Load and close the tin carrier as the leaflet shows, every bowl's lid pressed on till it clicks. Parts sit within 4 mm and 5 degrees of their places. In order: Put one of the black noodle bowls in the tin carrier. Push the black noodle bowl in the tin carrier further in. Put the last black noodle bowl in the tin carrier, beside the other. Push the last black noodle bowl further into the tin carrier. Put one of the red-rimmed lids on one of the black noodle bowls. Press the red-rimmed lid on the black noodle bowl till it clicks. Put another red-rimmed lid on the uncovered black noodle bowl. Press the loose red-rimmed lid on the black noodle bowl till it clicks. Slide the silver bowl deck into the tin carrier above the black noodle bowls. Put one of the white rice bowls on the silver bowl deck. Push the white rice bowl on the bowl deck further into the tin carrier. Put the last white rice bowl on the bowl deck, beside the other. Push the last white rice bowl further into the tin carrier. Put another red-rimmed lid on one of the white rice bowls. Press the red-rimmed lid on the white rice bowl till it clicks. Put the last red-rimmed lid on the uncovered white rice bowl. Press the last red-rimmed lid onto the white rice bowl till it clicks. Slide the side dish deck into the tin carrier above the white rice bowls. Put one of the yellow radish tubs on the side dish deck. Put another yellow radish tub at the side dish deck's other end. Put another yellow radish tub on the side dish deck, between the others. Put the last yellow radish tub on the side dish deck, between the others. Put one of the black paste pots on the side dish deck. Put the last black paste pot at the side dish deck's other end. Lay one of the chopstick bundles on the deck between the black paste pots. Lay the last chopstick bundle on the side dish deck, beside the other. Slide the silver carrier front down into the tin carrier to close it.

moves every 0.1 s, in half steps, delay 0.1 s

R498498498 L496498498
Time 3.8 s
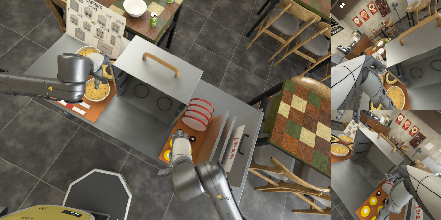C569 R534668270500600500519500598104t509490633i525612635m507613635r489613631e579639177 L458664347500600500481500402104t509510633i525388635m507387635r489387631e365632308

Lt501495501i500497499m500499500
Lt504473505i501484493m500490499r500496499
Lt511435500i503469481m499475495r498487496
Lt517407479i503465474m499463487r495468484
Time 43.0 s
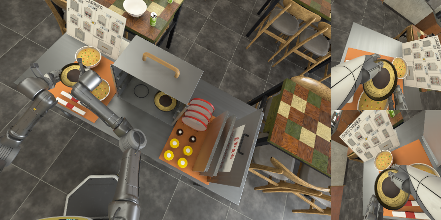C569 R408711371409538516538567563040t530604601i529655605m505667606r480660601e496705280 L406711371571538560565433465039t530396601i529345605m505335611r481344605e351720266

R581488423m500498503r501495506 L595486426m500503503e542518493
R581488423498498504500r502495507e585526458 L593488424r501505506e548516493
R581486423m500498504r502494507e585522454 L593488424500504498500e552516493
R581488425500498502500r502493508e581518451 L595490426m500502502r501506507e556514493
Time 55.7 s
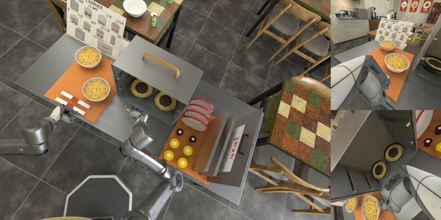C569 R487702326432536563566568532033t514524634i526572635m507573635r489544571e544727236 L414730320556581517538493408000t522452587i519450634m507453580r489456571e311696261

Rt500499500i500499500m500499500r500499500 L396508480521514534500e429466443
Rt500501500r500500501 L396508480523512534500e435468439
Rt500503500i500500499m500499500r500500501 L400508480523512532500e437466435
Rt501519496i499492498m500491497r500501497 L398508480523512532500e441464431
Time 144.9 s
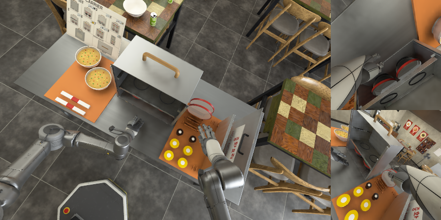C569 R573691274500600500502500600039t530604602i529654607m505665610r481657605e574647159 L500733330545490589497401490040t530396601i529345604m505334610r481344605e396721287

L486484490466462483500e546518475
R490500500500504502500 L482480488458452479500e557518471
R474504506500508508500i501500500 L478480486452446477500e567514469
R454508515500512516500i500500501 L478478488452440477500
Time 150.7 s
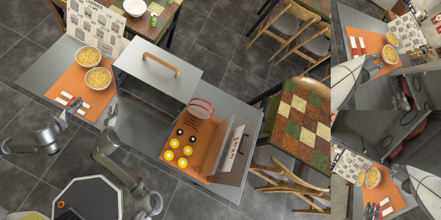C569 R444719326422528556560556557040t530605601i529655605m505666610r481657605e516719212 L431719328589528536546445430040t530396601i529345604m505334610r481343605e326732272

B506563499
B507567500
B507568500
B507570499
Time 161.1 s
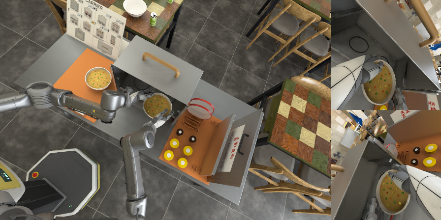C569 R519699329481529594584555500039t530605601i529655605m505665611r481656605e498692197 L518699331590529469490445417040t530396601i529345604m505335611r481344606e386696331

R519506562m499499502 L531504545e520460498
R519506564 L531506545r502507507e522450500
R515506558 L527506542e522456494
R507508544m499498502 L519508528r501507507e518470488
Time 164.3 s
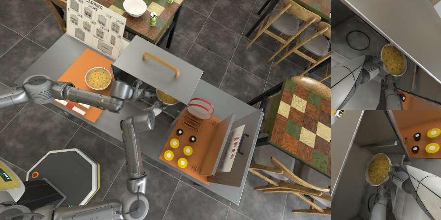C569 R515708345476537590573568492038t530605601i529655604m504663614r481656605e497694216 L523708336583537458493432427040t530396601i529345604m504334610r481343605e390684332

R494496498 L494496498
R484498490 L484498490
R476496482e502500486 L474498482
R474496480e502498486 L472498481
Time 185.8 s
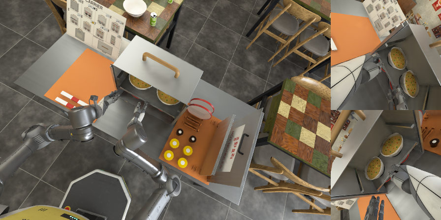C569 R484699328436531570571559539040t530605601i529655605m505666610r481657605e540724231 L480698329594531514531441426039t530396601i529346605m505335610r481343605e378726288

R512486482508498498500 L476488496508498496500
R506494490504498498500 L488494498
hold
R498498498
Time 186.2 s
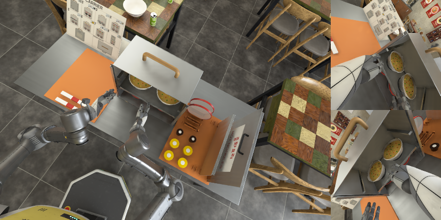C569 R487696325435528571571556543040t530605601i529655605m505666610r481657605e543725226 L475696329595528517530444423039t530396601i529346605m505335610r481343605e374728287

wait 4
L500500498
hold
hold
hold
Rt499497503i499498502
Rt494478520i499489512m500493507r500490509
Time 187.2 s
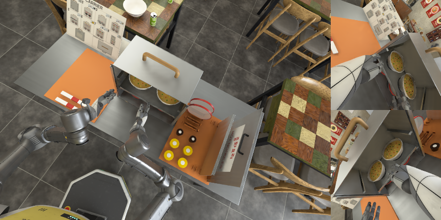C569 R487696325435528571571556543040t530605601i529655605m505666610r481657605e543725226 L476697329595528517530444423039t530396601i529346605m505335610r481343605e374728287

Rt487442534i498480519m501480516r502452525
Rt482407530i497465525m502463522r506404507
Rt484409513m502456517r507403459
Ri499479510r505441447
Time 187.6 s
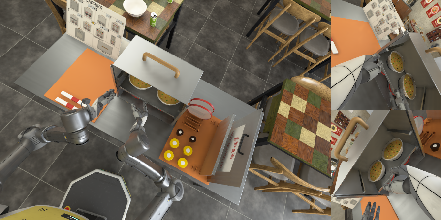C569 R487696325435528571571556543072t519551635i527634624m506644627r484602630e543725226 L476697329595528517530444423039t530396601i529346605m505335610r481343605e374728287

Rt496473495
Rm500496500r501498491
Rr500500494
Rr500500495 Lt500500501i498503504m500501501
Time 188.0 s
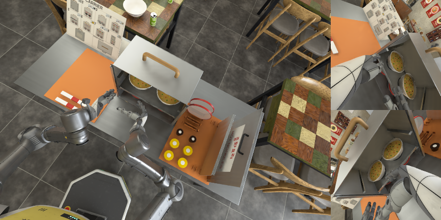C569 R487696325435528571571556543104t509491633i526613634m507613635r489543577e543725226 L476696329595528517530444423039t530396601i529346605m505335610r481343605e374728287

Rt500499500 Lt498508503i493525522m499520515r500510509
Lt496523500i489560533m499577523r502548525
Lt494542491i492587525m501609488r506596507
Lt494546486i497571509m503588456r508598459
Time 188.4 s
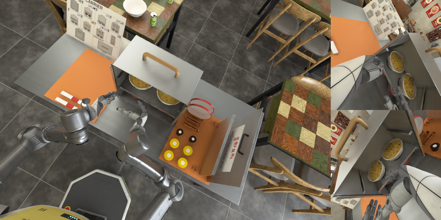C569 R487696325435528571571556543104t509490633i526613634m507612635r489543572e543725226 L476696329595528517530444423018t529403602i521372628m504365630r481360619e374728287

Li502546498m502539453r506559447
Lt499511489i501521496m501508478
Lt500504496m501502492r501502491
Lt500502497i500504499m500500495r500500494
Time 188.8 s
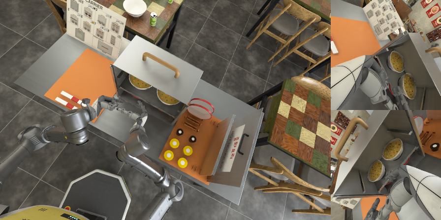C569 R487696325435528571571556543104t509490633i526613634m507612635r489543572e543725226 L476696329595528517530444423000t523449591i519444636m506453585r489457578e374728287

R500506498500498496500t500503501i500493501m500496500 Lt500502496m500500496r500499495
R506518498498490488500t501507501i500490501m500493500 Lt500501498
R512532496494482476500t502510501i500488501m500490500 Lt500501499i500501500
R516540494491474466500t502510500i500490500m500490500
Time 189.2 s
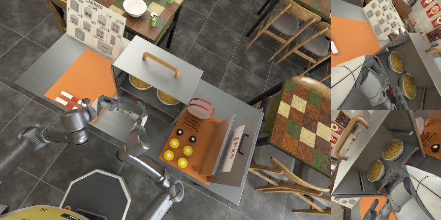C569 R487698325434531569572553545098t509493634i526606636m507609635r489543572e544724225 L476696329595528517530444423000t523452587i519448635m506453580r489456572e374728287

R518538494489468458500t502509500i500490500m500489500e552446489
R516532492487464452500t501509500i500490500m500489500e554432499
R516522490487462448500t502510500i500489500m500489500e548426509
R514516488487462448500t502510500i500489500m500490500e538428517
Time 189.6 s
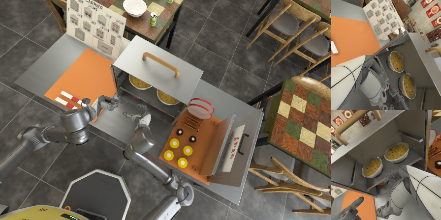C569 R491707323433554551573536557072t511506634i526592636m507595635r489543572e554714223 L476696329595528517530444423000t522453587i519449634m507453580r489456572e374728287

R516508484487462448500t502509500i500489500m500490500e536426517
R524502478485462450500t502509500i500489500m500489500
R539498467487464452500t502509500m500489500
R553494457487464452500t502510500i500494500m500490500
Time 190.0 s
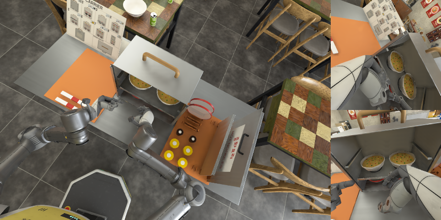C569 R495711319447580529565516574046t513518634i526578636m507581635r489543572e562700225 L476697329595528517530444423000t522453587i519450634m506453580r489456572e374728287

R565490447487464452500t502510500i500496500m500495500
R573486441487466454500t500502499i500496499
R575486439487466456500t501515496i499490497m500491497r500501497
R569488443489468458500t500501500i500499500m500499500r500500499
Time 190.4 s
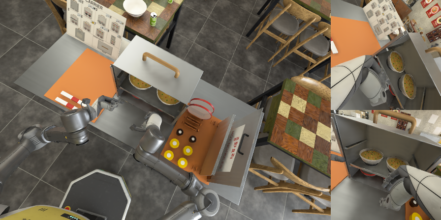C569 R510711308473596511548504588028t515528634i526571635m507573635r489543572e571685217 L476696329595528517530444423000t522453587i519450634m506453580r489456572e374728287

R557492451489474464500t500505499i499498500m500498499
R543494463492480474500t501514496i499494499m500494498r500500498
R526494478494488484500t499497501i500503501m500502501r500500501
R510496490498494492500
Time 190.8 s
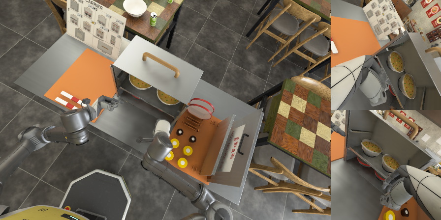C569 R524709298496600501530500595014t516537632i525566634m507567634r489543570e577674207 L476696329595528517530444423000t522453587i519450634m507453580r489456572e374728287

Ri501507501r500500502
hold
hold
L498498498 B503500495
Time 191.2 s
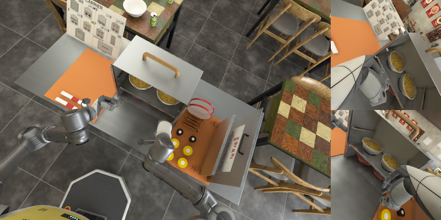C569 R525709297500600500528500596025t515530634i526571635m507571635r489543571e577673206 L476697329595528517530444423000t522453587i519450634m507453580r489456572e374728287

B511502481
B522503463
B530504450
B532504447
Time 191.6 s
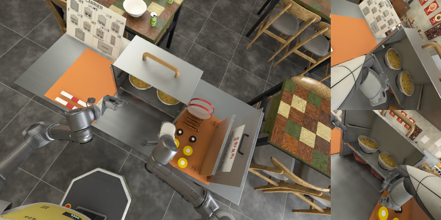C569 R532709295500600500533500594025t515530634i526571635m507571635r489543571e579673202 L484696329595528512526444421000t522453587i519450634m507453580r489456572e380728293

B527503454
B517502470
hold
hold
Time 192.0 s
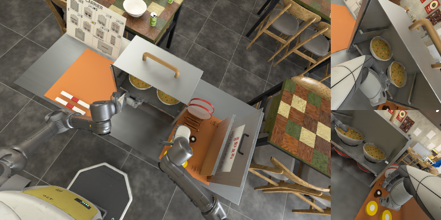C569 R549710292499600500544500590025t515530634i526571635m507571635r489543571e583673192 L506697333596528500516443419000t522453587i519450634m506453580r489456572e397728309

hold
hold
hold
hold
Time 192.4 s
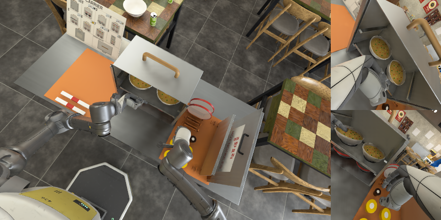C569 R548709291500600500545500589025t515530634i526571635m507571635r489543571e583673192 L505696331596528499516444419000t522453587i519450634m507453580r489456572e397728309

hold
hold
hold
hold
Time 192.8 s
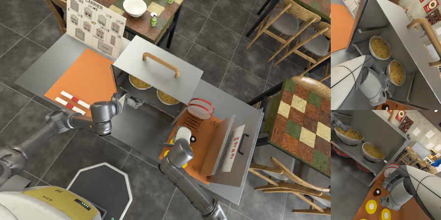C569 R548709291500600500545500589025t515530634i526571635m507571635r489543571e583673192 L505696331596528499516444419000t522453587i519450634m507453580r489456572e397728309

R510498510 L486500504508504506500
R526498522 L470500511518510514500
R543498537 L452500517528516521500
R555500547 L440502523537522527500
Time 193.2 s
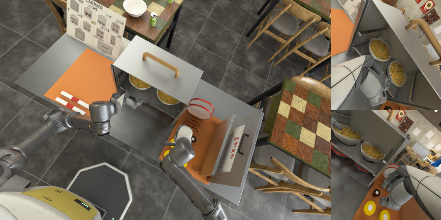C569 R551709293500600500545500589025t515530634i526571635m507571635r489543571e583673193 L503697332595532498516449415000t522453587i519450634m506453580r489456572e394727311

R565500557 L432504527543526533500e411448546
R571500563 L428504527547528535500e403440544
R571502565 L426504527549528537500e403438536
R571504567 L424504525549528537500e404438528
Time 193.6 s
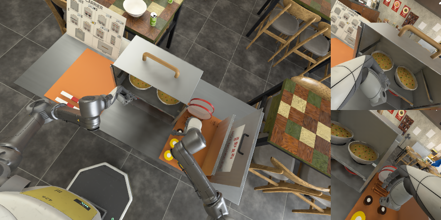C569 R564710305499600499545501589025t515530634i526571635m507571635r489543571e582674198 L490699337584554496508479403000t522453587i519450634m507453580r489456572e377717319

R569506569 L424504525549528537500
R569506571 L426506525549528537500
R567508573 L426506523549528537500
R563510573 L426506523549528537500
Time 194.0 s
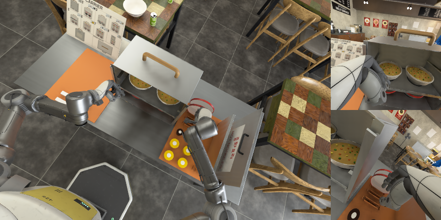C569 R579711319499600499545501590025t515530634i526571635m507571635r489543571e580675209 L474701343566575504489514402000t522453587i519450634m507453580r489456572e357705323

R557510569 L426506523547528537500e412434492
R549508565502502496500 L428508523547528537500e414434486
R537506553 L430508521545526535500
R525504538 L438508517541524531500
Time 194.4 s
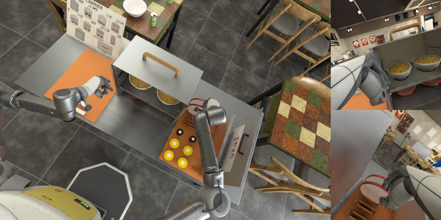C569 R591714334499600499545501589025t515530634i526571635m507571635r489543571e575676223 L458703349546586521463540416000t522453587i519450634m507453580r489456572e339692321

R512500520 L452506513530518523500
L468504507520514516500
L482502502512508508500
L492500500506504504500
